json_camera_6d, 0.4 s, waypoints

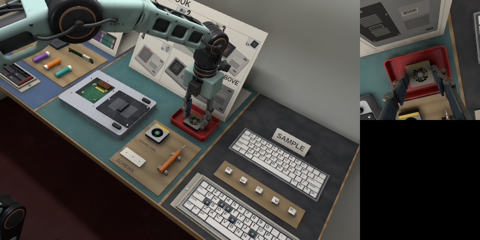R 49 -9 982, -10 68 72, 80 49 -35, 53. Base. Camera 739, 9 -68 -73
{"arm": {"position": [0.049, -0.009, 0.982], "rotation": [0.594, -0.543, 0.594, 0.798, 0.489, -0.352], "gripper": 0.053}, "base": [0.000, 0.000, 0.000]}

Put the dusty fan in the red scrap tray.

{"arm": {"position": [0.048, -0.004, 0.986], "rotation": [0.594, -0.544, 0.592, 0.798, 0.488, -0.353], "gripper": 0.047}, "base": [0.000, 0.000, 0.000]}
